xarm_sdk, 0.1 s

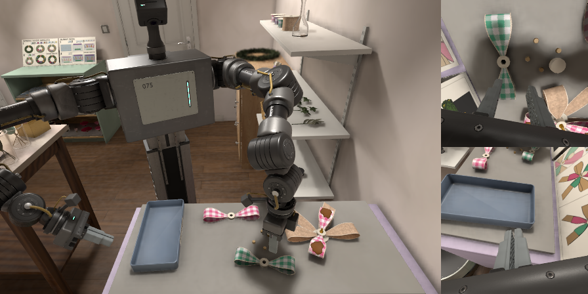R 463 -286 108, 25 73 -64, 96 -11 25, 3. L 653 135 96, 1 0 -100, -61 79 0, 39. Base. Camera 1022 -162 688, -79 31 -53, 39 92 -4
right.set_servo_cartesian([462.6, -286.5, 107.6, 158.6, -46.5, 99.3])
right.set_gripper_position(24)
left.set_servo_cartesian([652.8, 135.2, 96.0, -179.8, 0.2, -142.6])
left.set_gripper_position(301)
base.move(0.0, 0.0, 0.0)

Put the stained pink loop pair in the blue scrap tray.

right.set_servo_cartesian([462.8, -285.4, 107.8, 158.7, -46.4, 99.3])
right.set_gripper_position(50)
left.set_servo_cartesian([651.1, 201.7, 95.8, -180.3, 0.1, -118.6])
